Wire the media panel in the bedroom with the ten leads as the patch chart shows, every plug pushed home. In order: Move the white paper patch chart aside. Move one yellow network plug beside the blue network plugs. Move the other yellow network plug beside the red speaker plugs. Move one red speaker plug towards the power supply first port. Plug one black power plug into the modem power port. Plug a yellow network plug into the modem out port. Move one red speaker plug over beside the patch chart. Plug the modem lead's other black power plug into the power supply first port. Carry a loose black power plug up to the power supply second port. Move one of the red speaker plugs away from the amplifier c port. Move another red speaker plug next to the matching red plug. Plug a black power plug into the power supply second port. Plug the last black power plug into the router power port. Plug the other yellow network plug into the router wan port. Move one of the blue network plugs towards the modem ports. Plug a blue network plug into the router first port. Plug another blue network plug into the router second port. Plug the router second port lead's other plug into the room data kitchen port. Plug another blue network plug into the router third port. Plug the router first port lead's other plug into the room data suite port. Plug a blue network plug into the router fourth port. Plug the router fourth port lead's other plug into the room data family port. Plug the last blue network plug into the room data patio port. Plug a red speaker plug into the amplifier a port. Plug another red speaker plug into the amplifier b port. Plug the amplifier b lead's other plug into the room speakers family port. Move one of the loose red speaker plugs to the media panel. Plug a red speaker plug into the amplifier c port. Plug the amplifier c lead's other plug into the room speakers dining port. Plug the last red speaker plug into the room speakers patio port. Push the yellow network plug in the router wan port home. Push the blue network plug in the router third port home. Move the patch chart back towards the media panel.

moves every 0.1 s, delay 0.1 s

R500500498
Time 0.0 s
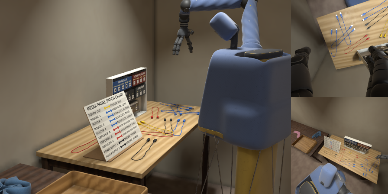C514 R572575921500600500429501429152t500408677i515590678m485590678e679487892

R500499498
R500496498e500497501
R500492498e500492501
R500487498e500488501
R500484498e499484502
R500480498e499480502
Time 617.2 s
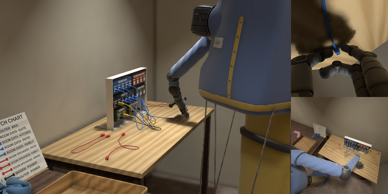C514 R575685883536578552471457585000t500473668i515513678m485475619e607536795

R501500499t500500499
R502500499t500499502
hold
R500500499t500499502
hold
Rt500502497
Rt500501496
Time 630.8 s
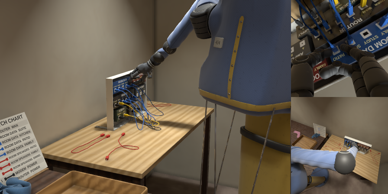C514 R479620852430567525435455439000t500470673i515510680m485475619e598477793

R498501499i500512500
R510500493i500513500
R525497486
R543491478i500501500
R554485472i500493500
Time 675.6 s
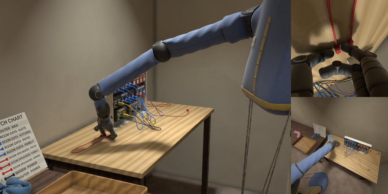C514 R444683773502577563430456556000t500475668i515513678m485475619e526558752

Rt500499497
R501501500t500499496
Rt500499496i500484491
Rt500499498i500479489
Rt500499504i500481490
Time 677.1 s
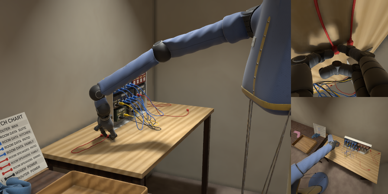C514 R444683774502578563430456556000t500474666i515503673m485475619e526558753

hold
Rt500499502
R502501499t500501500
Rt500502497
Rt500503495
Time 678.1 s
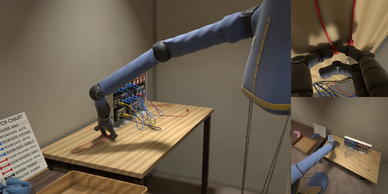C514 R444683774502578563430456556000t500474668i515502671m485475619e526558753

Ri500485490
Ri500483489
hold
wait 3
R500492499501496499500
R500481498502492498500
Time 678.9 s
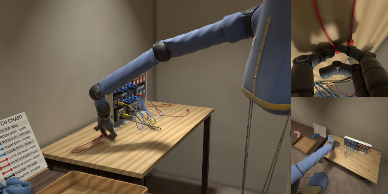C514 R444683773502578563429457556000t500476670i515504672m485475619e526557753

R499468496502489498500i500484490
R499459494502487497500t500510496i500486491
R500451492502483496500t500503499i500495496e508468522
R502447491503480496500e512464526
R502464493502486497500
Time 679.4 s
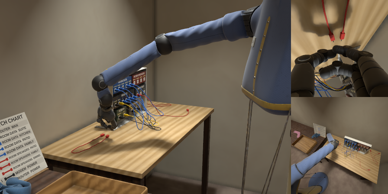C514 R443663771490576564415460535000t500481669i515492664m485475619e532542766

R501487497i500495497
R500500499
hold
hold
Rt500501500i500506505
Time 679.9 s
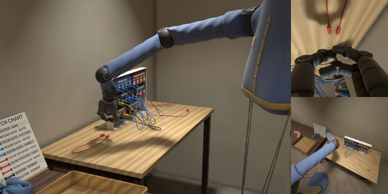C514 R443657770486575564412461527000t500481669i515492664m485475619e532540767

Rt500490501i500517510
Ri500517510
Rt500492501i500514509
Ri500508505
hold
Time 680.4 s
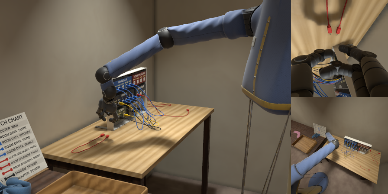C514 R444657770486575564412461527000t500472670i515508675m485475619e532540767

Ri500502501
Ri500501501
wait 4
R501499498
hold
hold
hold
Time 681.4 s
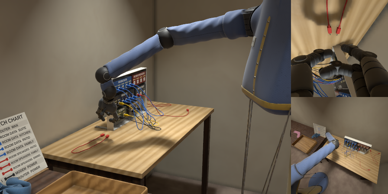C514 R444657770486575564412461527000t500471671i515513678m485475619e532540767

R501506500500501501500e496499496
R500514501499503502500e492497492
R500521501499506502500e491503489
R500525502498508503500
R500528503498508503500
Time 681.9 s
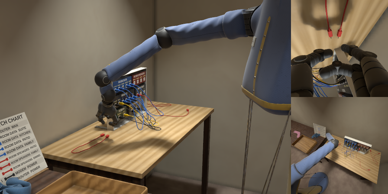C514 R443664770489576564415459533000t500471671i515513678m485475619e530540764

R501527503498507503500
R501522502499506503500
R501518501499505503500
R500512500499503502500
R501508500499502501500
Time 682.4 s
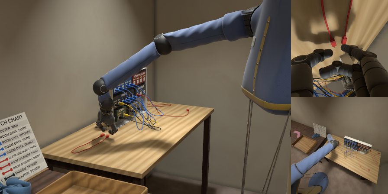C514 R443677772493577563422456544000t500471671i515513678m485475619e528549759

hold
R501501500
hold
hold
R502504499501501500500
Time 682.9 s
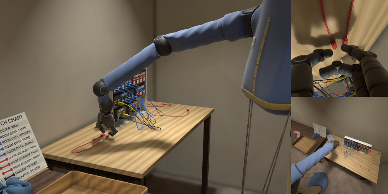C514 R443678772493577563422456545000t500471671i515513678m485475619e528550759

R502508500501502501500
R502511499
R502510500500501501500
R502508499
R501505499
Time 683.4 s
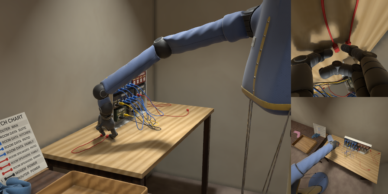C514 R443682773494577564424455547000t500471671i515513678m485475619e528553757

R500502498500500500500t500501498
Rt500501496
Rt500498496
R501500499t500497496
Rt500500501
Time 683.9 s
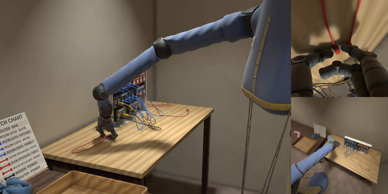C514 R443683773494577564423456547000t500472666i515513678m485475619e527554756

R502500500t500501503
R501501500500500501500t500501504
Rt500501502
Rt500502500
Rt500502498
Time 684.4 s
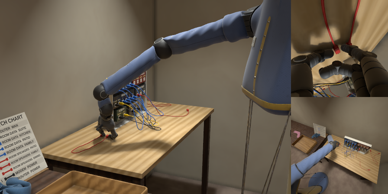C514 R443683773493577563424455547000t500474668i515513678m485475619e528554756

Rt500502496
Rt500500496
R502500499t500499496
R502500500t500497502
R502500500t500497505e496498496
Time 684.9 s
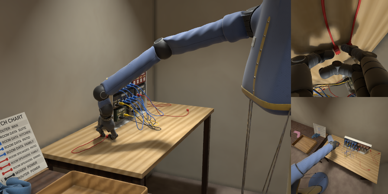C514 R443684773493577563424455547000t500475663i515513678m485475619e528554756

Rt500498506e496499496
Rt500498505
R501502500500500500500
R501502500t500498501
R501502501t500497499
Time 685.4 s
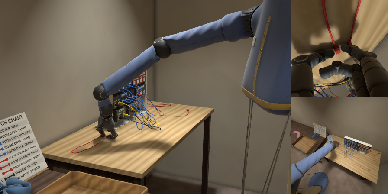C514 R443683773494577563424456547000t500475668i515513678m485475619e527553756

R502501503t500496496
R503500505t500494496
Rt500495496
Rt500499497
R500500496t500503499
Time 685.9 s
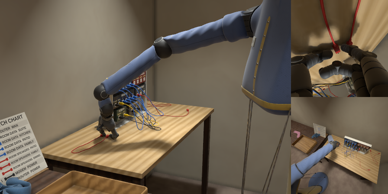C514 R444684774494577563424456547000t500471662i515513678m485475619e528553757

R499500494t500506501
R499500495t500505501
hold
hold
R501500499501500501500
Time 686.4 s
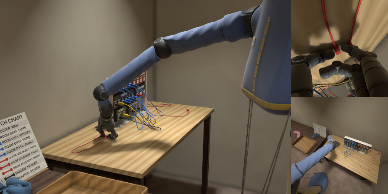C514 R443684773494577563424455547000t500477663i515513678m485475619e527553756

R501500499501500502500
hold
Rt500501500
R501499499
Rt500502500
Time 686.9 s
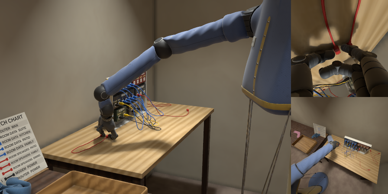C514 R443684773492577564424454546000t500477663i515513678m485475619e528553757

hold
R501500500
hold
R502500500
hold
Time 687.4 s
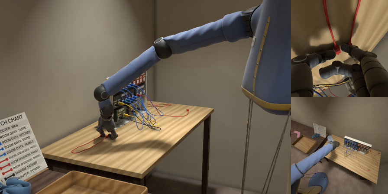C514 R443684773492576564425454546000t500479663i515513678m485475619e528553757

R501499500
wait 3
R501500499
R501501499
hold
hold
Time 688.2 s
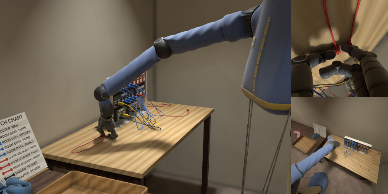C514 R443684774492576564425453546000t500479663i515513678m485475619e528553757

R502501499500500501500
R503501499500500502500
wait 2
Ri500499499
Ri500498499
Ri500488493
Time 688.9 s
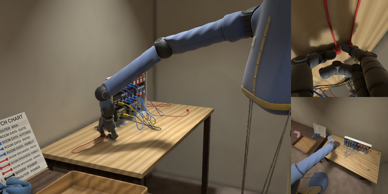C514 R443684773491577564425452547000t500480662i515512678m485475619e529553758

Ri500477488
Ri500476487
Ri500477486
Ri500477486
R502502500i500477485
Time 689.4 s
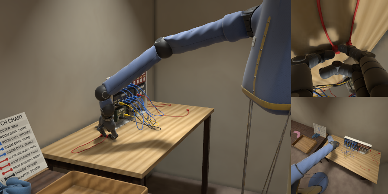C514 R443683774491577564425452547000t500476663i515504673m485475619e529553758

hold
hold
hold
hold
Rt500501500i500513507
Rt500501500i500519508
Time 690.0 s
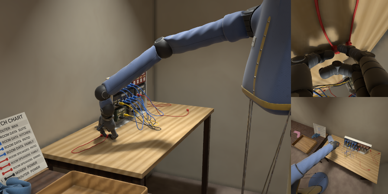C514 R443683774491577564425453547000t500476663i515504673m485475619e529553758

Rt500499500i500523508
Rt500498500i500512504
Ri500496499
Ri500489497
hold
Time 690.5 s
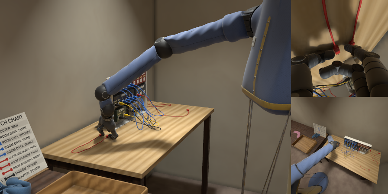C514 R443684774491577564425453547000t500477662i515519680m485475619e529553758

Ri500494498
hold
hold
R502498499
R501494499
R501492500501500501500t500499501
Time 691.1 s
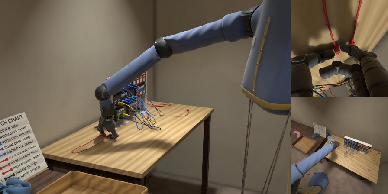C514 R443683774491577564425453547000t500476663i515511677m485475619e529553758

R501491500i500501500
hold
Ri500501501
hold
hold
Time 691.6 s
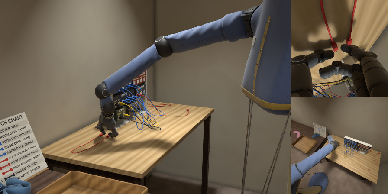C514 R443681774491576564426452546000t500475663i515512678m485475619e529552759

Rt500497506
hold
hold
Rt500499502
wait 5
R500502497500503498500
R499505495499505496500
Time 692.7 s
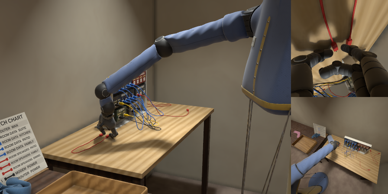C514 R443681774491576564426452546000t500472670i515512678m485475619e529552759

R499506495499504497500
R501505498
hold
Rt500502496
Rt500500496
